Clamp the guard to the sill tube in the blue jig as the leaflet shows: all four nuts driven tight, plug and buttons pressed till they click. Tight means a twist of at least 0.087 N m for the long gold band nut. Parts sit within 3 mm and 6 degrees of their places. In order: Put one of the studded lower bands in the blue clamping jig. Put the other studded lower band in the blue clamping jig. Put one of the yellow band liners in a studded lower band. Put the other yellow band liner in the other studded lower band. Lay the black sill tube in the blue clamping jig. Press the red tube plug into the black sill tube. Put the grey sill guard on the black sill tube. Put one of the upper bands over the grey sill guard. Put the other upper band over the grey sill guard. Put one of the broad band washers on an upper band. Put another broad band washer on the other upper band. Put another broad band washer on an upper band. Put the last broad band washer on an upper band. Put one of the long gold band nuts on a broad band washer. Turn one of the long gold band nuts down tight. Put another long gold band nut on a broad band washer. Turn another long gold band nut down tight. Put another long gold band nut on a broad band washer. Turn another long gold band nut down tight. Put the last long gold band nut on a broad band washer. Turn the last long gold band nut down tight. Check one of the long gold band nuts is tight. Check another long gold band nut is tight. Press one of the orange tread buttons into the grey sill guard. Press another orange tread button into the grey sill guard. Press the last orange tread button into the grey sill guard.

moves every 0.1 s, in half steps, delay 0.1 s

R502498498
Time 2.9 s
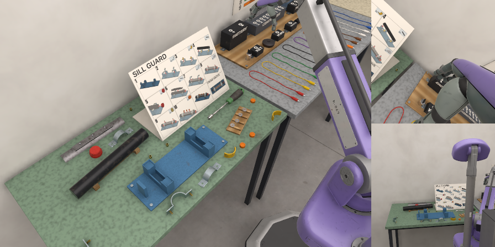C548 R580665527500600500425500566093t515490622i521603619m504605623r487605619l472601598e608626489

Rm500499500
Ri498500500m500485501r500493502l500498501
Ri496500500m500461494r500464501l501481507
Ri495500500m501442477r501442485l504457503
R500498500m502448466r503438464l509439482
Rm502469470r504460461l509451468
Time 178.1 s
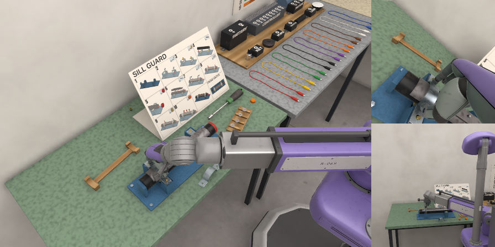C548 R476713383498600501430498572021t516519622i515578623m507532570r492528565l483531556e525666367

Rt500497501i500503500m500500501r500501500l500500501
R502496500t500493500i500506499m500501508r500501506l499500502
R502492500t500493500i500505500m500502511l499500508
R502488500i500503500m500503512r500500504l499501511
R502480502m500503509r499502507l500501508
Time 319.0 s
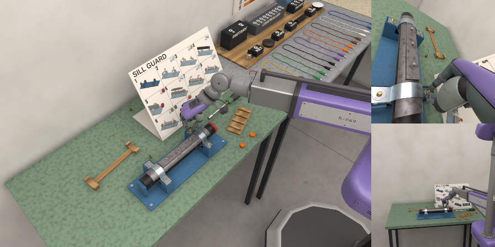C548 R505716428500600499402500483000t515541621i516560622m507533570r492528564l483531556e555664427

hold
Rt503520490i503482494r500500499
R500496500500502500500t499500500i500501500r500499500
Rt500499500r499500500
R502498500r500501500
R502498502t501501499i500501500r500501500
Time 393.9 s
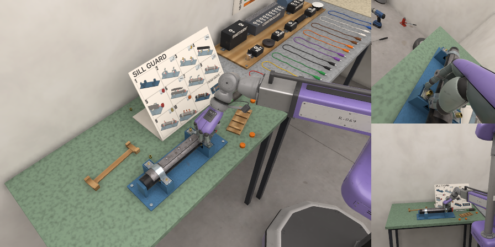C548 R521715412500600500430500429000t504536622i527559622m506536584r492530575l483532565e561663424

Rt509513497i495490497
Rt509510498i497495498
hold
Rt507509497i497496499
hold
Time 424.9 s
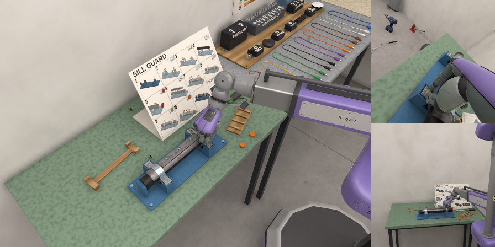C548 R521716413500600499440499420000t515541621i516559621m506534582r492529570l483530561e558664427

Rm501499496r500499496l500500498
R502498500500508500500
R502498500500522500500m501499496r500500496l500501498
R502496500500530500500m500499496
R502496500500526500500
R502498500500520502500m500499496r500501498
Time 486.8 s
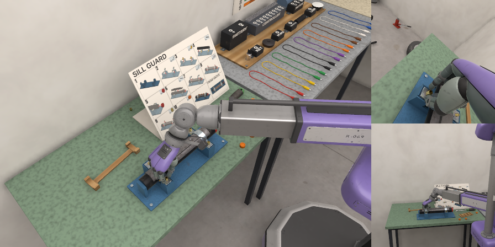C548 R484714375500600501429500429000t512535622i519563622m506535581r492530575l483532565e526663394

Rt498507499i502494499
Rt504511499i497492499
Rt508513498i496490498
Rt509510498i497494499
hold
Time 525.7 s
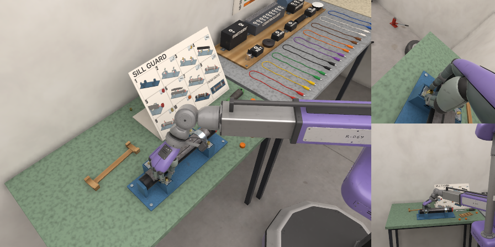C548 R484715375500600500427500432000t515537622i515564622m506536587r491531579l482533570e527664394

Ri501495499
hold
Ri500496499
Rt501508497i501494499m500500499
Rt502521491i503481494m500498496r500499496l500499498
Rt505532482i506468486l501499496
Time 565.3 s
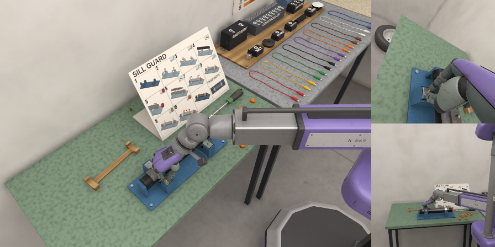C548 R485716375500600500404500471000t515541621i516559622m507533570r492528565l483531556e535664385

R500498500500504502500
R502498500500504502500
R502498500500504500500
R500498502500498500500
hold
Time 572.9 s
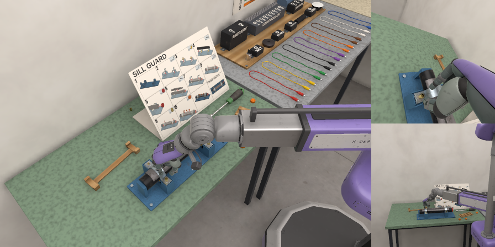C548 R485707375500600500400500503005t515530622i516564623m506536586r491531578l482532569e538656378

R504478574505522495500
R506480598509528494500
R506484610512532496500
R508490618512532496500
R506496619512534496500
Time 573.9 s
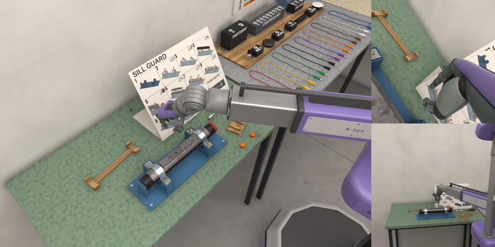C548 R487705424509599513413502549007t515529622i516566623m506536587r491531578l482532570e533654401

R506518558508516499500
hold
R501500508
hold
R502498500
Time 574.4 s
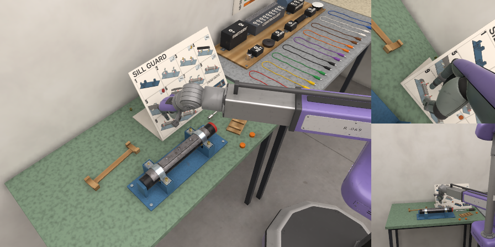C548 R487709434511598516418500557007t515529622i516566623m506536587r491531578l482532570e531658407

hold
B503506500
B507517500
B512529500
B517540500
B521549500
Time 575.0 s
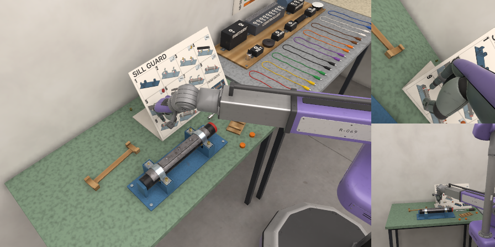C548 R481708431511598516418500557007t515529622i516566623m506536587r491531578l482532570e525658404

B524556500
B525561500
B526562500
B526561500
B524557501
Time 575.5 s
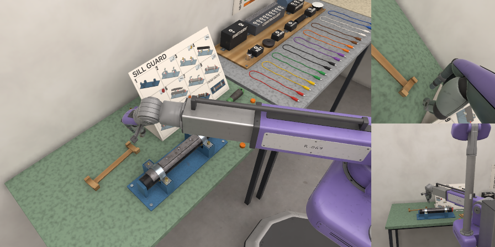C548 R453709417511598516418500557007t515529622i516566623m506536587r491531578l482532570e497658391

B521551501
B517542500
B513531500
B508518500
hold
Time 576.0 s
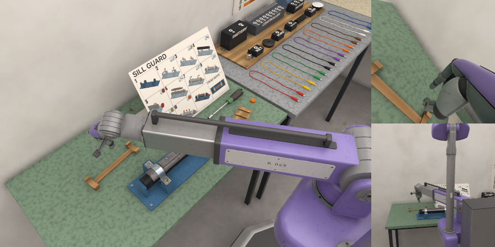C548 R430709406512598516418500557007t515529622i516566623m506536587r491531578l482532570e474658380

hold
hold
hold
R501508528502508498500
R504516562506518497500
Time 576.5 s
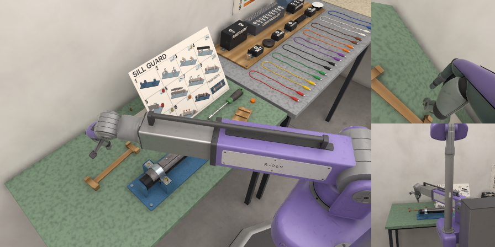C548 R428709405511598516418500557007t515529622i516566623m506536587r491531578l482532570e472658379

R506524594508528497500
R508528608510532496500
R507532614509534494500
R507532616511532494500
R507530616512532496500
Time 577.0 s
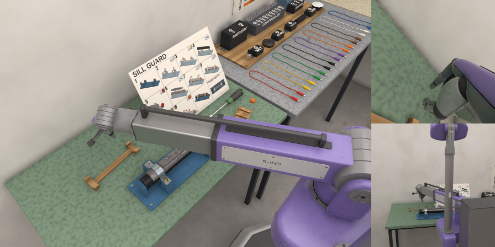C548 R429715426518597518432499573007t515529622i516566623m506536587r491531578l482532570e466664392

R507530614514534498500
R507530614514534498500
R506530610516532497500
R506526598514526498500
R507520576512520498500
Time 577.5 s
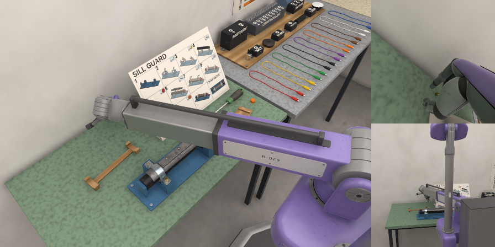C548 R430723454527594521454493588007t515529622i516566623m506536587r491531578l482532570e457673410

R505510544506512499500
hold
hold
hold
hold
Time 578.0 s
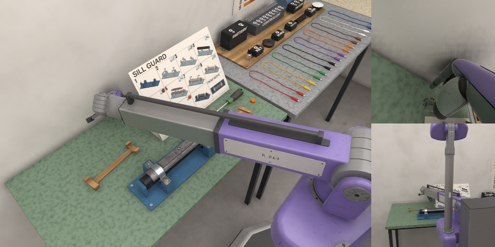C548 R431725464530593523462489592007t515529622i516566623m506536587r491531578l482532570e453677418

R512498512498512502500
R524496522495524507500
R531496529491530510500
R533496527489530508500
R528496524491526508500
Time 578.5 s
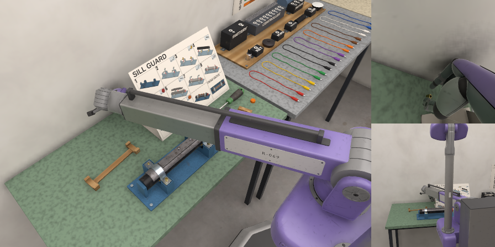C548 R435725468529595515477491597007t515529622i516566623m506536587r491531578l482532570e453676422

R524496522493524505500
R516496513
hold
R502496500500500500500
R502496500
hold
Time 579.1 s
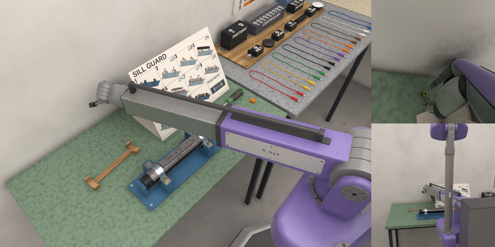C548 R439725471527596507490495599007t515529622i516566623m506536587r491531578l482532570e454674428

R505506503
R509518507500500502500
R512526508498502502500
R509526505
R505518503
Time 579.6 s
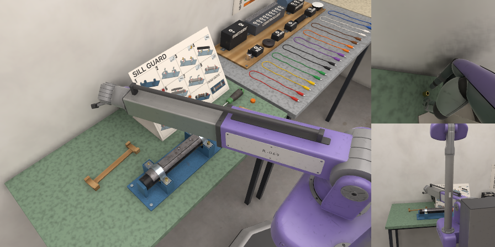C548 R440729472527596507490496599007t515529622i516566623m506536587r491531578l482532570e455677429

hold
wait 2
Rt500503500i500496499
R502498500t500505500i500495499
Ri500497499
Rt500504500i500502500
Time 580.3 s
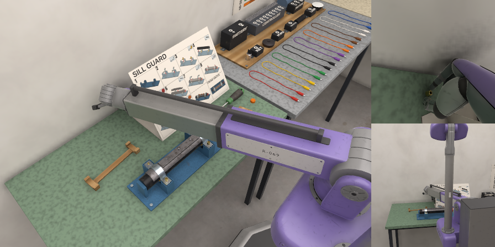C548 R440731472527596506491496599003t515531622i516562622m506536587r491531578l482532570e455679430

Rt500504500
Rt500504500i500504501
Rt500504500i499507501
Rt500504500i499507501
Rt500504500
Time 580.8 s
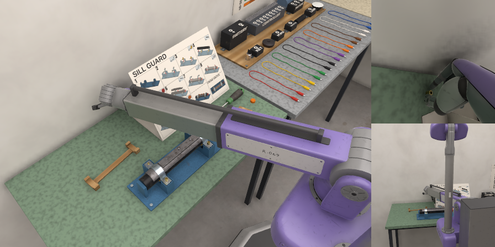C548 R440731472527596506491496599000t515537622i516566623m506536587r491531578l482532570e455679429

Rt500504500i500502500
Rt500504500
Rt500504500
Rt500504500
Rt500503498i500495500m500499499r500500498l501500500
Rt500504498m500498496r500499496l501499497
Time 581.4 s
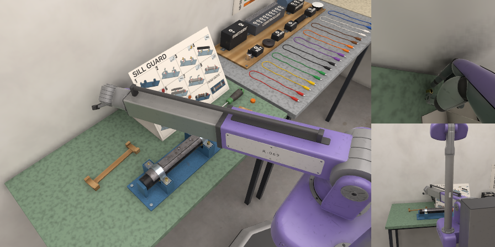C548 R440731472527596506491496599000t515540623i515571623m506537587r491531578l482532570e455679429

Ri500495499l501499496
Rt500504498i500497499m500498496r500499496
Rt500506498i500496499m500498496r500499496l501500497
Rm500498496r500499496l501500497
Rm501498496r500499496l501500496
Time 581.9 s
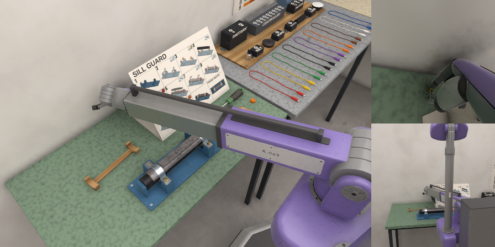C548 R440731472527596506491496599000t516542621i515565622m506536585r491530574l482531566e455679429

Rm501498496r500499496
Ri501497500m500498496r500499496l501500498
Ri501496500m500498496r500500496l501500498
Rt500506498m500498496
Rm500499496r500500497
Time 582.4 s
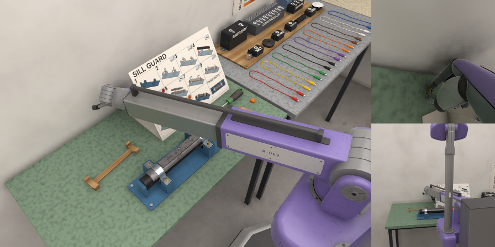C548 R440731472527596507491496599000t516542621i516564623m506535582r492529568l483531560e455679429

Rt500508498i500494499m500499496r500500497
Rt500509497m501499496l501500499
Rm501499496r500500497
Rt500509497i501493499m501499496
Rm500499496r500500497
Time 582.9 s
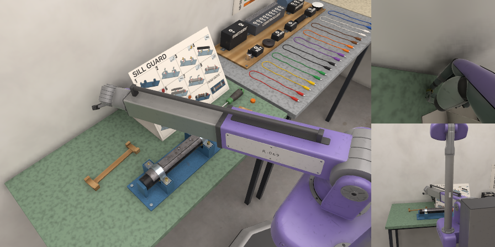C548 R440731472527596507491496599000t516543622i516564622m507535579r492529566l483531559e455679429

R504496499t500510497m500499496
R502480498t500510496m500499496l500500499
R497462492m500499496
R475448470500496500500m500499496
R454446445500492500500
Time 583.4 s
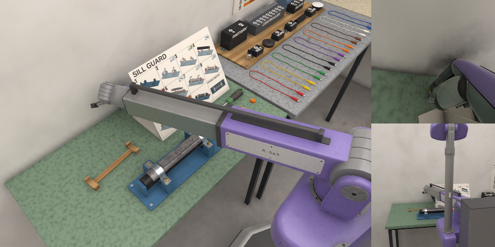C548 R439727471526596507490496599000t516543622i516564622m506535575r492529564l483531557e455676429

R449446425500482500500
R463448421500470500500m500499497r499500498
R477450421500460500500
R484452428500458500500
R489456431500456500500m501499498
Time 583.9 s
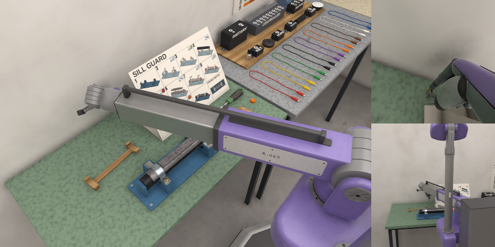C548 R429715453525596513469496595000t515543622i516564622m506534572r492528564l483531557e452666414

R489456435500456500500
R491456433500456502500
R491456435498458502500
R491458435498458500500
R489456435500458500500
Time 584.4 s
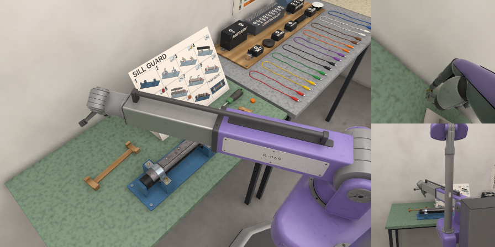C548 R426704438519596521437495578000t515543622i516564622m507534571r492528564l483531557e460657400

R491456433500458500500
R491456435498458502500
R491456435498456500500
R491458437500458500500
R492460442500462500500
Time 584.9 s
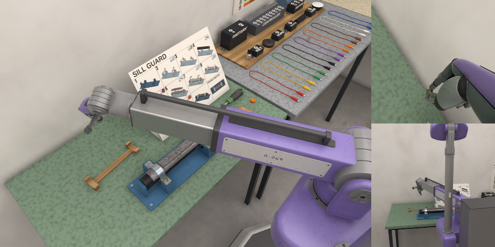C548 R423694422511596526414496551000t515543622i516564622m507534571r492528564l483531557e467649391

R493466448498468500500
R497478468498478500500
hold
hold
R502498502
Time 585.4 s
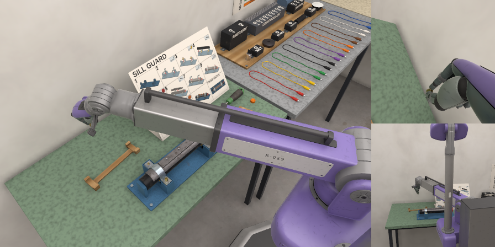C548 R421689413505596528406496533000t515543622i516564622m507534571r492528564l483531557e470643387

hold
B499498500
B496490500
B491479500
B485467500
B481456499
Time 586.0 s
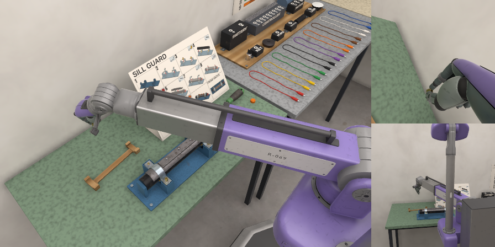C548 R424689415506596528406496533000t515543622i516564622m507534571r492528564l483531557e474643389

Rt502510496 B477448499
B475442500
B473439500
B474438499
B474441499
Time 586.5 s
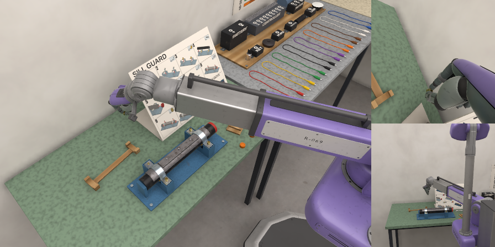C548 R451689428505596528406496533000t516543622i516564622m507533571r492528564l483531557e501643401

B477446500
B479453500
B484462500
B489475499
B494487500
